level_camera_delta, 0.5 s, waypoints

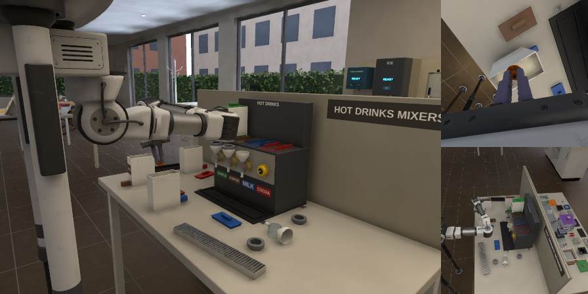R -247 309 1156, 12 98 16, 92 -17 36, 11. Base. Camera 1246, 0 21 98, 100 0 0

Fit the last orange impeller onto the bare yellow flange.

R638502466550507461489 B500500500
